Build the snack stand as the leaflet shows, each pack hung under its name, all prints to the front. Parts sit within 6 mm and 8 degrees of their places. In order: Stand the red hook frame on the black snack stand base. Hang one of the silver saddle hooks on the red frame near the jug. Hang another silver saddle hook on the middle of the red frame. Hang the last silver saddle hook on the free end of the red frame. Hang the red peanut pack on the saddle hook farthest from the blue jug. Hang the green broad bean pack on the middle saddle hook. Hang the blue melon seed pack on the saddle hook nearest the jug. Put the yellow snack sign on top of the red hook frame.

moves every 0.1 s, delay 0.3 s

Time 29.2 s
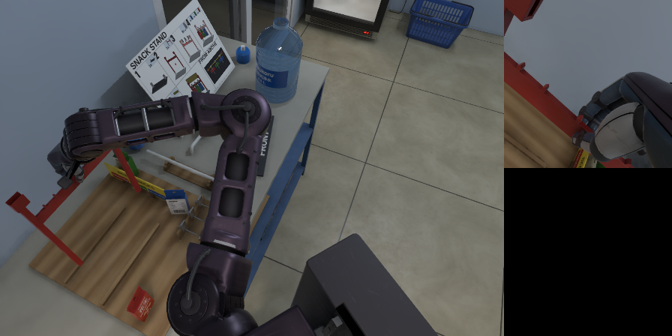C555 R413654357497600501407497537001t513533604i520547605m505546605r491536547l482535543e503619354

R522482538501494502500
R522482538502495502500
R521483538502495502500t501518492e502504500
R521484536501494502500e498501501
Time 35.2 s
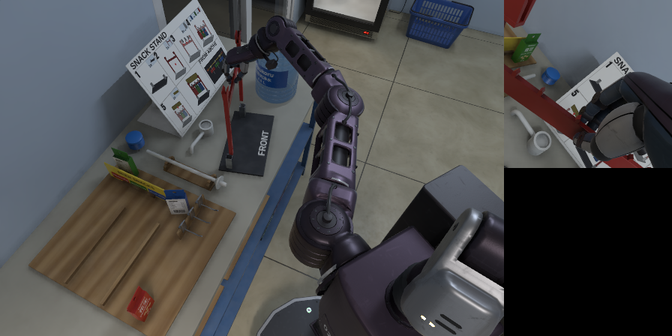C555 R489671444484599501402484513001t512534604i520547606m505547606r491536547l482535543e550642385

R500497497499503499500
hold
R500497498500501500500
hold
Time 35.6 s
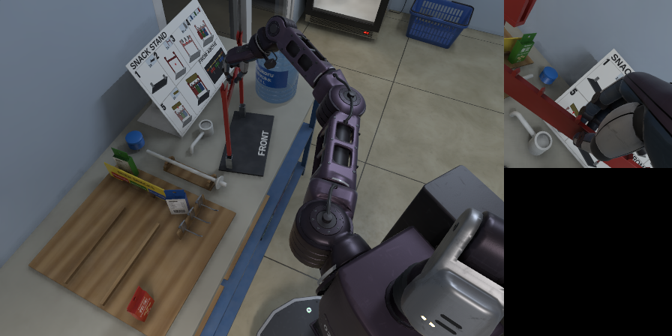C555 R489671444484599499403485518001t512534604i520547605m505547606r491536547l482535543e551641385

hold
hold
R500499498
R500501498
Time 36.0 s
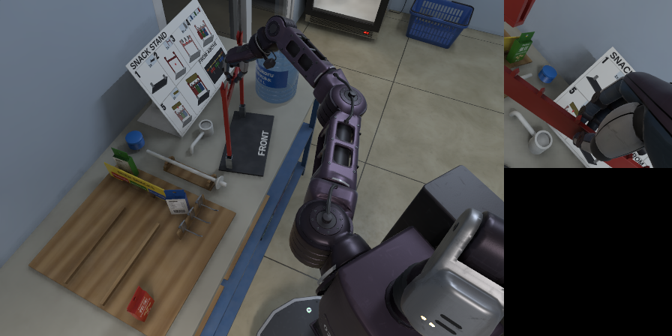C555 R489671444485599499403485519001t512533604i520547605m505547606r491536547l482535543e551641385

R499502499
R499502499t503514494
R499502499
R500503499
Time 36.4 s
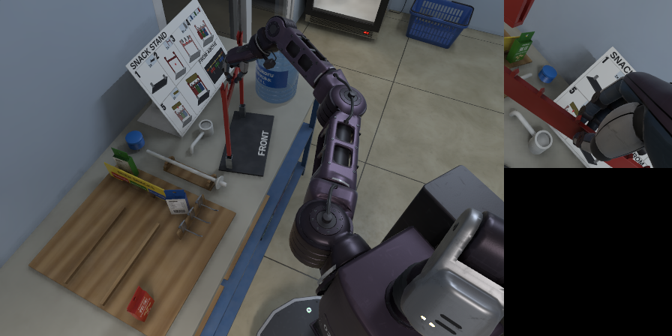C555 R489671444485599499403485519001t512533604i520547605m505547606r491536547l482535543e551642385

R500503498
R500504498
R500503498500501500500
R500502498
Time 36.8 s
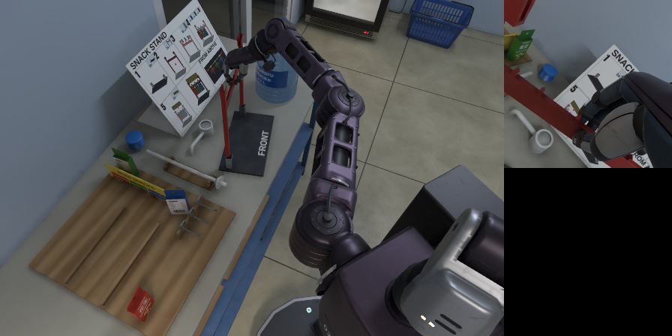C555 R489674445485599499403485519001t513533604i520547605m505547605r491536547l482535543e550643385

hold
hold
hold
R500501497
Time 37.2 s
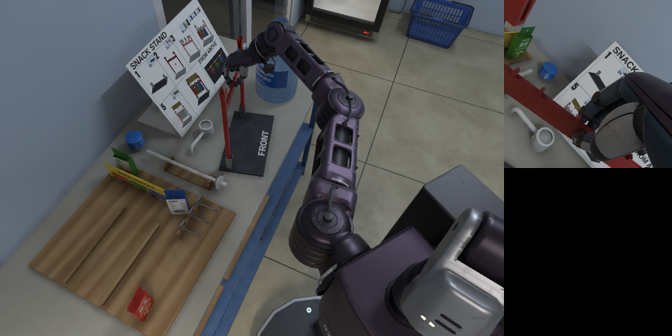C555 R489675445485599499403485520001t513533604i520547605m505547606r491536547l482535543e551644385

R500505498
R500508498
R500510498
R500511498500499500500
R500511498
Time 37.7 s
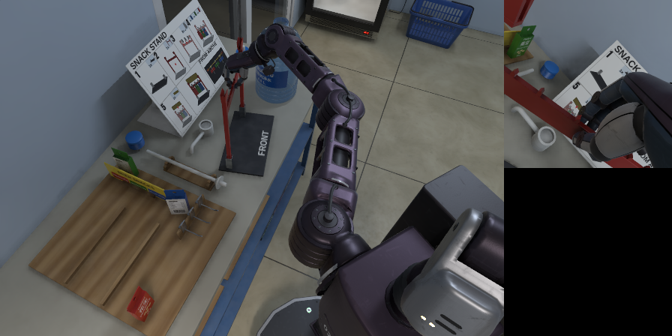C555 R489678445485599499403485520001t513533604i520547605m505547606r491536547l482535543e551645385

R500511498
R500511498
R500509498
R500506498
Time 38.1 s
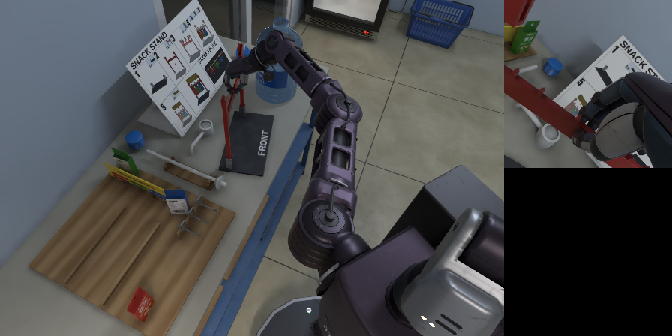C555 R489683445485599499403485519001t513533604i520547605m505547605r491536547l482535543e550649385

hold
hold
R500498498
hold
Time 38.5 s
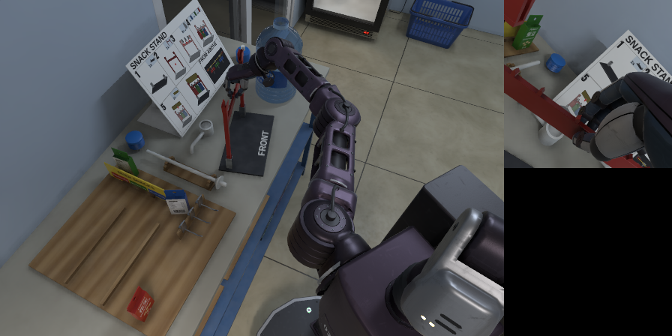C555 R489687445485599499403485519001t513533604i520547605m505547606r491536547l482535543e550651385

hold
R500499498t501507497i499497499m500496498
Rt500499500i500499500m500499500
Rt500498500i500502500m500502500
R500499498t500496500i500504500m500504500
Rt500493500i500508499m500509499r500500501l500500501
Rt500492501i500507500m500507500r500497503l501498502
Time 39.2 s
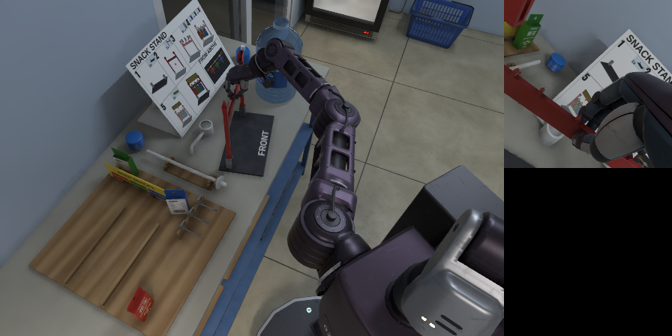C555 R489687445485599499403485519004t512531604i520548605m505548606r491536547l482535543e550651385

Rt500494501r500498505l500498504
Rm500501500r500499503l500499503
Rr500500502l500500502
Rr500501503l500501503
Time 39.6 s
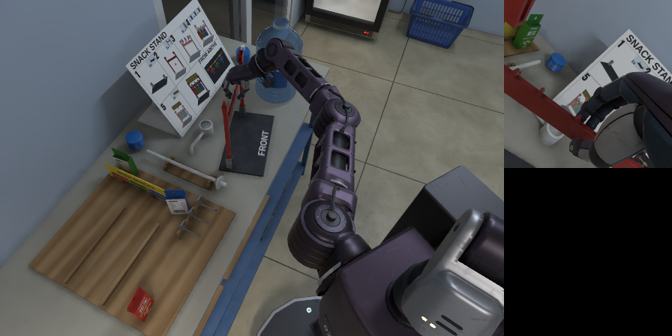C555 R489687445485599499403485519019t512524604i520555605m505556605r492533550l482533545e550651385

R500496498
R501490498r500500504l500500501
R501482497r500500502l501500501
R501475495501500500500
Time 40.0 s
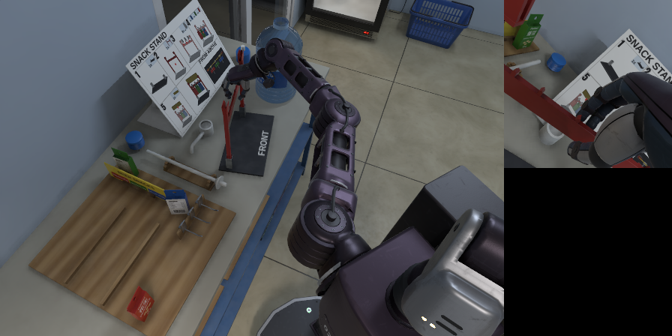C555 R489686445485599499403485519020t512523605i520556605m505556605r492534554l481534549e550651385

R497469491502501500500e509482499
R491465484503502500500l500499501
R486463477504503499500
R482461473504504499500
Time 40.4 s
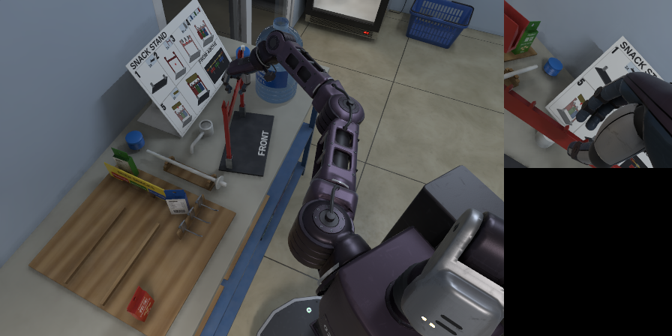C555 R489676443485599501403485520020t512523605i520556605m505556605r492534555l482534549e553646385

R480460471504504499500
R479460471504504499500
R479461471505504499500
R479461470505504499500
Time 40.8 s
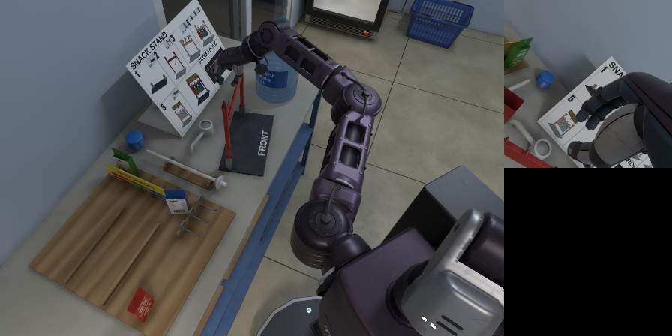C555 R483662434487599507404485524020t512523605i520556605m505556605r492534555l482533550e559635383

R479461470505504499500e493481499
R479461471504503499500e486493504
R481465474504503500500e484500506
R484471478503503500500e486496504
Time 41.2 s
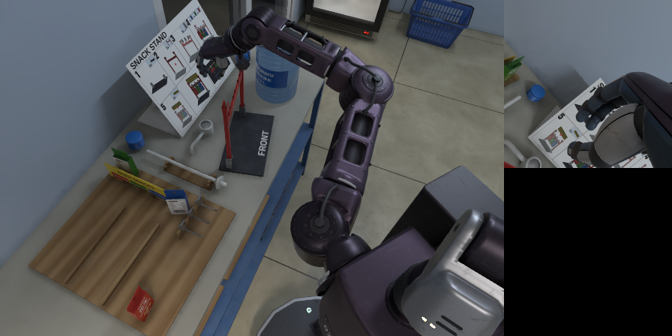C555 R475646422489598515405485529020t512523605i520556605m505556605r492534555l482533550e559623381

R490480485502502500500e490494502
R495490492
hold
hold
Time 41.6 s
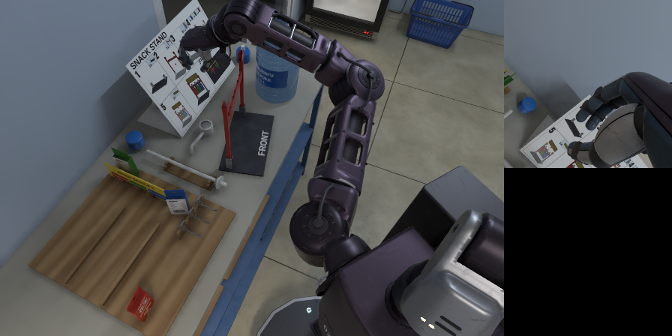C555 R468634414490598519406484532020t512523605i520556605m505556605r492534555l482533550e553621382

hold
hold
B500501500
B501510500
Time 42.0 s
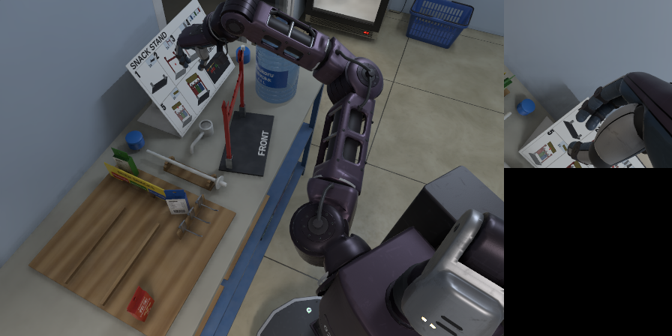C555 R468633414490598519406484532020t512523605i520556605m505556605r492534555l482533550e553621382

B502524500
B503537500
B504539500
B503531500
B501515500
